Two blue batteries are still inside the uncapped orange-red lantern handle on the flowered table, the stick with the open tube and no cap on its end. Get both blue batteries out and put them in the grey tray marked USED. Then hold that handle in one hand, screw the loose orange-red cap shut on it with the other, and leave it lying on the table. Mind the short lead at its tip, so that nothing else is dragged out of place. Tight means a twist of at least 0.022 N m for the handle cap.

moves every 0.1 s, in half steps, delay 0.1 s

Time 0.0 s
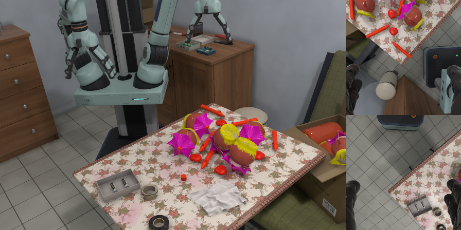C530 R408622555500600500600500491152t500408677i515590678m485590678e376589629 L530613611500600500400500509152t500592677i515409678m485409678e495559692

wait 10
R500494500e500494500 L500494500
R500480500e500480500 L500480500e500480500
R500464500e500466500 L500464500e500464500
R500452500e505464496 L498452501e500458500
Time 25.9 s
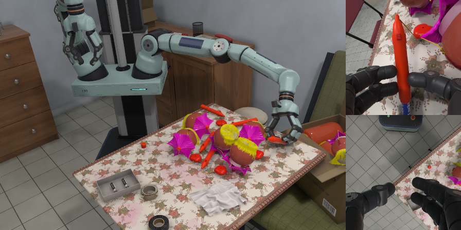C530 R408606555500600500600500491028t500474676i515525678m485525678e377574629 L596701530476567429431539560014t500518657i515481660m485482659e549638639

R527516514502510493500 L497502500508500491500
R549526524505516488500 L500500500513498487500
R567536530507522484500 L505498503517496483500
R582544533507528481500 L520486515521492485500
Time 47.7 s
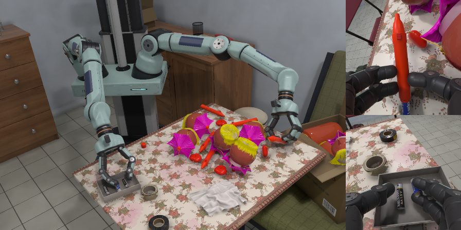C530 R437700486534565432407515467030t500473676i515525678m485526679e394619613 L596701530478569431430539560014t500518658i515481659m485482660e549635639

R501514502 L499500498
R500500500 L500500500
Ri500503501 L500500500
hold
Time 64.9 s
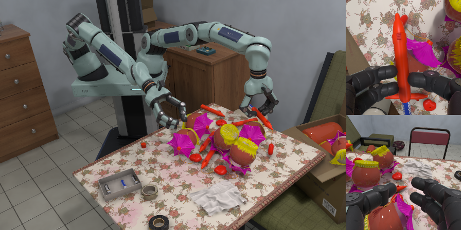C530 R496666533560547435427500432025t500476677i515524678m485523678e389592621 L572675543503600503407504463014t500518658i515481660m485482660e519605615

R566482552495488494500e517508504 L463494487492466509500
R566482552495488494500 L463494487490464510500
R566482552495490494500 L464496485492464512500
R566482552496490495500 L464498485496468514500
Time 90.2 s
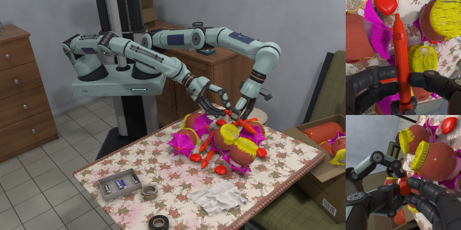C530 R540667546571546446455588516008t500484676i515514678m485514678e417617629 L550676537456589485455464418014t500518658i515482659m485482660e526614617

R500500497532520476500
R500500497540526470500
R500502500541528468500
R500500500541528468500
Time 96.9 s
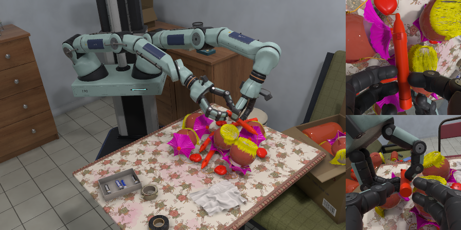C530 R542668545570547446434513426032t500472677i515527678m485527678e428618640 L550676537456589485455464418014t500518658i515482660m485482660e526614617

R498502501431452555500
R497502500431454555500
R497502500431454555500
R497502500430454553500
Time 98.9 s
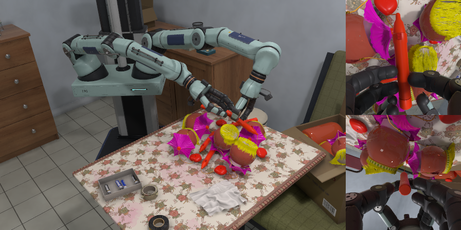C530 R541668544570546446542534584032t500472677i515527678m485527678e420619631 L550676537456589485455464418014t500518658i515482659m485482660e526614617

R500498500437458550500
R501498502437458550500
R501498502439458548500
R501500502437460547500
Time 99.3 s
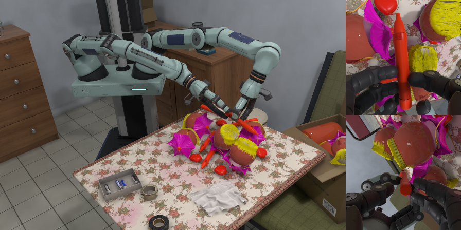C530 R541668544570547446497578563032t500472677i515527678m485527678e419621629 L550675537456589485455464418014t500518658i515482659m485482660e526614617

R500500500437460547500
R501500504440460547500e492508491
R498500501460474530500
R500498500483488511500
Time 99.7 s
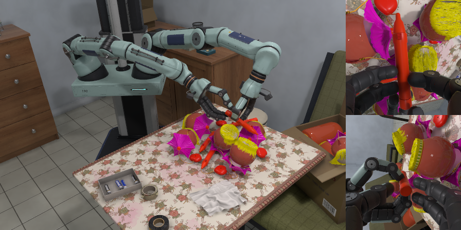C530 R541668544570546446456588519032t500472677i515527678m485527678e418622628 L550676537456589485455464418014t500518658i515482659m485482660e526614617

hold
hold
R499500498
hold
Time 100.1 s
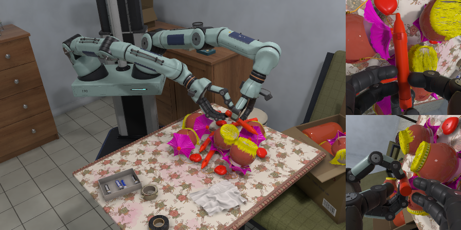C530 R541668544571546446454588515032t500472677i515527678m485527678e418622628 L550676537456589485455464418014t500518658i515482659m485482660e526614617

Rt500503500i500498500m500498500
R501500502t500505500i500496500m500496500
Rt500505500
Rt500505500i500496500m500496500
Rt500505500i500496500m500496500
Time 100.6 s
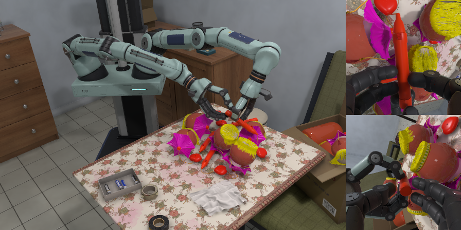C530 R541668544571546446454588515024t500477677i515523678m485523678e418622628 L550676537456589485455464418014t500518658i515482659m485482660e526614617

Rt500505500m500496500
Rt500505500i500496500m500496500
Rt500505500i500496500m500496500
Rt500505500m500496500 Li500510495m500509495
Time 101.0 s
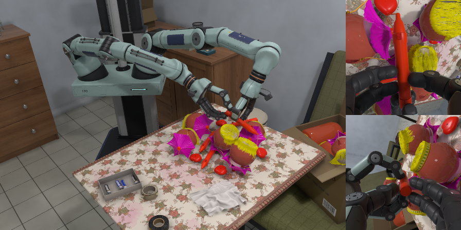C530 R541668544571546446454588515014t500482677i515519678m485519678e418622628 L550676537456589485455464418014t500518658i515482659m485482660e526614617

Rt500500499i500496501m500496501
Rt500502499i500499500m500499500
Rt500505498i500497499m500497499
Rt500510497i500496498m500496498
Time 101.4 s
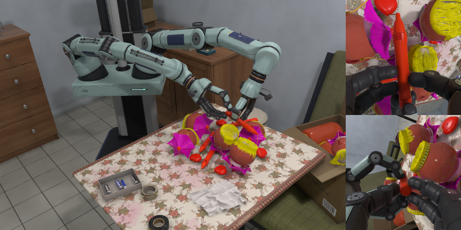C530 R541668544571546446454588515012t500483677i515517678m485517679e418622628 L550676537456589485455464418014t500518658i515482659m485482660e526614617

Rt500510496m500494497
R500500500509506495500i500494498
R500500500529520479500t500509497m500493498
R500500500547532463500m500493498
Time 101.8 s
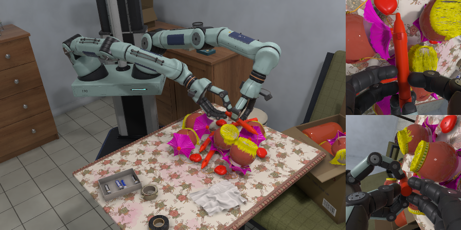C530 R542668544570546446461589526010t500485676i515517678m485517678e418623628 L550676537456589485455464418014t500518658i515482659m485482660e526614617

R497498500554536458500
R497500500555536457500
R497500500555536457500
R500500500555536457500
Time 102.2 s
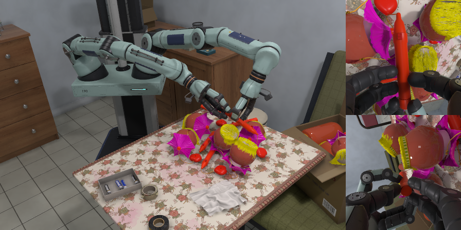C530 R541668544570546446501576565010t500485677i515517678m485517678e418621629 L550676537456589485455464418014t500518658i515482659m485482660e526614617

R500500500554534458500
R498500501555534460500e499500498
R498500501555536460500
R498502501555536457500
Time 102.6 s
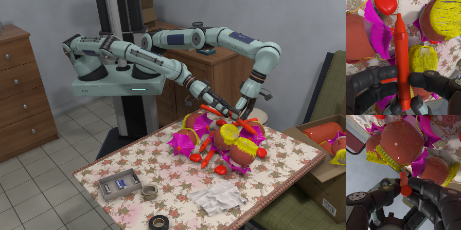C530 R541668544570547446539538584010t500485677i515517678m485517678e419621629 L550675537456589485455464418014t500518658i515482659m485482660e526614617

R500502503555536457500
R498502501555536457500
R500500500554536458500
R501500502555536460500
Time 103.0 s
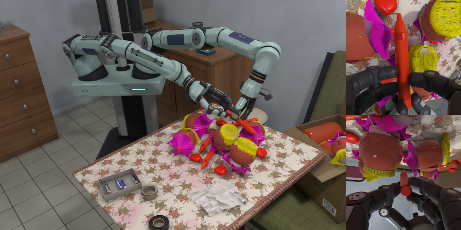C530 R541669544571546446565488575010t500485677i515517678m485517678e419620630 L551675537456589485455464418014t500518658i515482659m485482660e526614617

R500500503555536460500
R500502503555536457500
R500500500555536457500
R500500500554536458500
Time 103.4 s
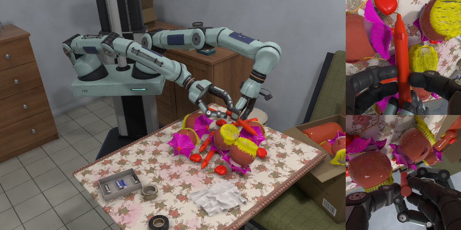C530 R541669544571546446570442542010t500485677i515517678m485517678e420619631 L551675537456589485455464418014t500518658i515482659m485482659e526614617

R501500502554536458500
R501498502555536457500
R500498500556536458500
R501498502555536460500
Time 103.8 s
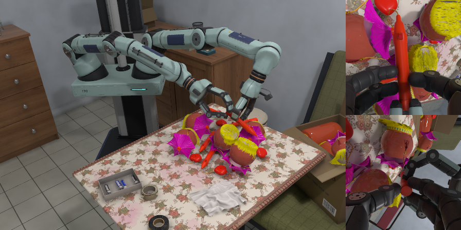C530 R541669544571546446552415495009t500485677i515516678m485517678e422618633 L550675537456589485455464418014t500519659i515482659m485483658e526615617

R501500502554536458500
R501498502555536457500
R501498502555536457500
R501498502555536457500
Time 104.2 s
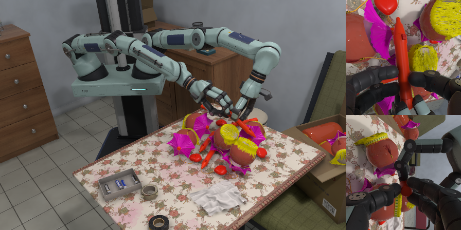C530 R541669545571546446518415450009t500485677i515515678m485517678e423617635 L550675537456589486455465418014t500519660i515483658m485484658e526614617

R500500500482488515500 L500500500500500500500t500488492i500507497m500507498
Lt500486491i500507498m500509498
R499500498476484518500
hold
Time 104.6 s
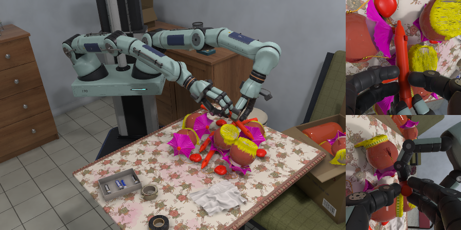C530 R541670545570546446526413458009t500485677i515516678m485517678e423618635 L550675537456589486455465418013t500519659i515485658m485483660e526615617

hold
Ri500494497m500492497
Rt500514494i500490496m500488496 Lt500485490m500510495
Rt500517492i500488494m500486494
Rt500518492i500487495m500485494 Lt500489493i500506498m500508497
Lt500496498i500502499m500503499
Lt500501500i500499500m500499500
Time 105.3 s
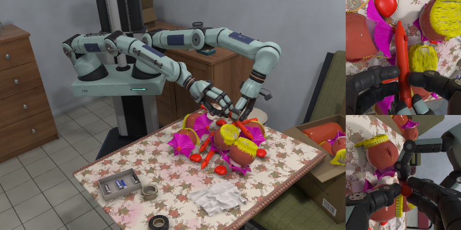C530 R541670545570546446525413458007t500486676i515515678m485516678e423618635 L550675537456589486455465418013t500519660i515485658m485483660e526615617

hold
Rt500519491 Lt500501500i500498500
Ri500487494 Lt500502500m500498500
Rt500520491i500486494m500485494 Lt500504500i500496500m500496500
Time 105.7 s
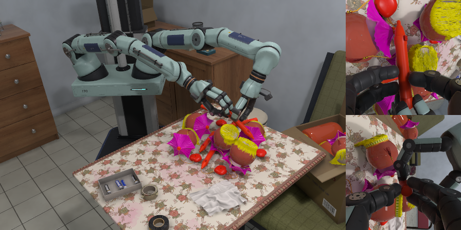C530 R541669545571546446525413458007t500486676i515515678m485516678e423618634 L550675537456589486455465418015t500520659i515484658m485482660e526615617

Lt500508500i500494500m500493500
Lt500506499i500494501
Lt500502499m500497500
Li500498501
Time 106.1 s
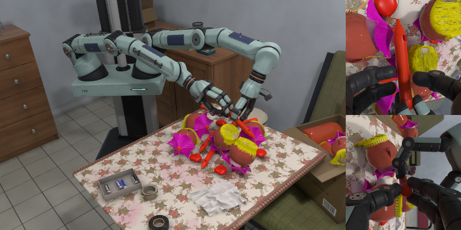C530 R541669545571546446525413458007t500486676i515515677m485516678e423618634 L550676537456589486455465418028t500527659i515478659m485476660e526615617

Lt500498500i500499501
hold
R498498501497498497500
R498496501498496494500
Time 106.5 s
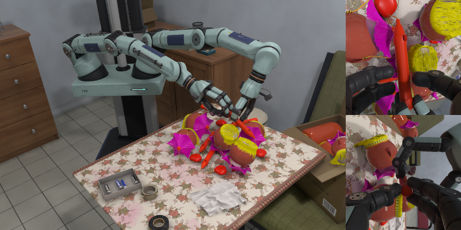C530 R541669545571545446525412459007t500486676i515515677m485516678e423617634 L550676537456589486455465418026t500525659i515477660m485476660e526615617

R497496500496496493500
R497498500496496493500
hold
hold
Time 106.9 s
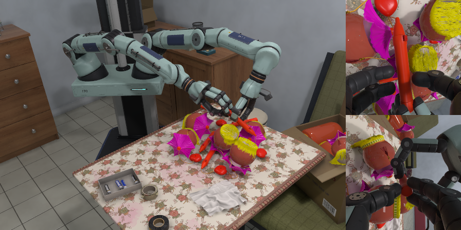C530 R541669545574541447522410461007t500486676i515515677m485516678e421616633 L550676537456589486455465418026t500525659i515477660m485476660e526615617

hold
Lt500498500i500501500m500501500
Lt500495500i500505500m500505500
hold
Lt500496500i500505500
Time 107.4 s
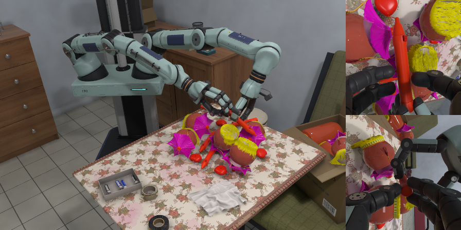C530 R541669545575541447522410461007t500486676i515515677m485516678e421616633 L550676537456589486455465418021t500522659i515479660m485478660e526615617

Lt500502499i500500501m500505500
Lt500502499i500499500
Lm500501501
Lt500495498i500504498m500502499
Lt500489495i500509496m500505496
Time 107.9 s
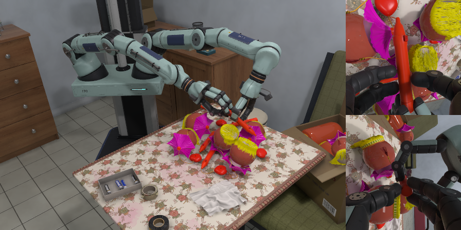C530 R541669545575541447522410461007t500486676i515515677m485516678e421616633 L550676537456589486455465418020t500523658i515480660m485482660e526615617

Lt500486494i500512495m500509495
hold
R500500500 Lm500509496
Li500511495
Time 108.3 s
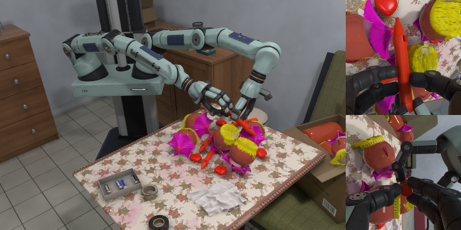C530 R541669545575541447522410461007t500486676i515515677m485516678e421616633 L550676537456589486455465418015t500520658i515482660m485483659e526615617

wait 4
R499500498
hold
hold
R499500498
hold
hold
R502500499503504497500t500516493i500489496m500488496
